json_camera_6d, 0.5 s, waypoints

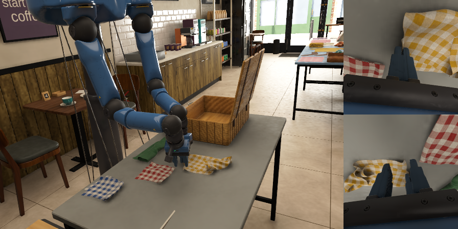R 40 205 1122, 18 74 64, -97 4 23, 35. L 55 211 1235, 11 98 17, 93 -4 -35, 2. Base. Camera 1451, -7 -94 -34
{"right": {"position": [0.040, 0.205, 1.122], "rotation": [-0.146, 0.668, -0.730, -0.973, 0.037, 0.229], "gripper": 0.035}, "left": {"position": [0.055, 0.211, 1.235], "rotation": [0.339, -0.199, 0.919, 0.935, -0.039, -0.353], "gripper": 0.002}, "base": [0.000, 0.000, 0.000]}

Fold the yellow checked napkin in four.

{"right": {"position": [0.046, 0.212, 1.148], "rotation": [-0.123, 0.610, -0.783, -0.979, 0.056, 0.197], "gripper": 0.032}, "left": {"position": [0.068, 0.169, 1.241], "rotation": [0.135, -0.113, 0.984, 0.988, -0.065, -0.143], "gripper": 0.000}, "base": [0.000, 0.000, 0.000]}
